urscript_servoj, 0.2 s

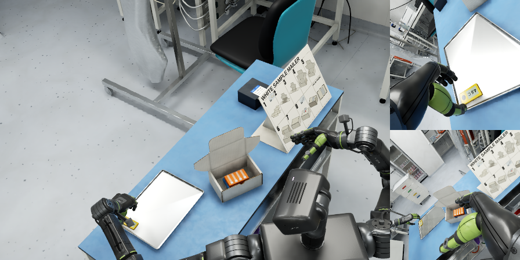R joints 66 32 -18 127 -98 90 -78, 375 -41 365, -17 89 -42, 97 8 -21, 96, tips 15 -12 123, 21 106 124, 4 106 125, -13 107 122, -28 104 102. L joints -9 69 33 75 91 -79 -64, 384 619 68, 10 14 -98, -82 58 0, 57, tips 15 -7 124, 21 -80 126, 4 -80 125, -13 -81 122, -27 -81 109. Torso joints 362. Base. Camera -628 259 1593, 68 3 -73, -7 -99 -11
servoj([1.1439, 0.5553, -0.3123, 2.2253, -1.7038, 1.5795, -1.3547]) # right
rq_move(0) # right
set_thumb([0.015, -0.012, 0.123]) # right
set_index([0.021, 0.106, 0.124]) # right
set_middle([0.004, 0.106, 0.125]) # right
set_ring([-0.013, 0.107, 0.122]) # right
set_little([-0.028, 0.104, 0.102]) # right
servoj([-0.1579, 1.1969, 0.5843, 1.3156, 1.5828, -1.3864, -1.1124]) # left
rq_move(103) # left
set_thumb([0.015, -0.007, 0.124]) # left
set_index([0.021, -0.080, 0.126]) # left
set_middle([0.004, -0.080, 0.125]) # left
set_ring([-0.013, -0.081, 0.122]) # left
set_little([-0.027, -0.081, 0.109]) # left
set_torso([0.362])
set_base([0.000, 0.000, 0.0000])

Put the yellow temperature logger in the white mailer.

servoj([-0.1318, 1.1932, 0.5361, 1.2851, 1.5902, -1.3667, -1.1443]) # left
rq_move(119) # left
set_thumb([0.015, -0.009, 0.124]) # left
set_index([0.021, -0.077, 0.126]) # left
set_middle([0.004, -0.078, 0.125]) # left
set_ring([-0.013, -0.078, 0.122]) # left
set_little([-0.027, -0.079, 0.110]) # left
